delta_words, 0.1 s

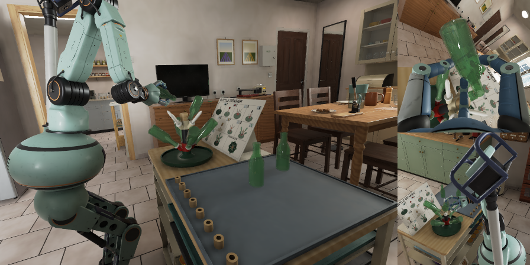R -175 35 932, 34 12 93, 92 -27 -30, 49, tips 0 -28 146, 35 19 147, -24 15 145. Base. Camera 344, -1 23 97, 100 6 0

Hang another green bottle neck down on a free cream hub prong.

R left 22 down 5 away 20 tipaway 3 ccw 5 tipleft 7 close 15t501508498i480488494m510501497 B500500500
